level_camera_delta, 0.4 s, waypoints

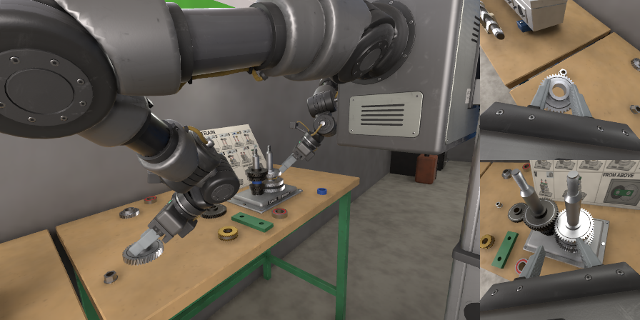R 153 229 873, -67 71 22, 31 0 95, 61. L -215 259 444, -78 62 4, 6 0 100, 38. Base. Camera 358, -1 22 98, 100 6 0

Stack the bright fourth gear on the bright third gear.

R634552538500450501500 L459500641500500500462 B500500500
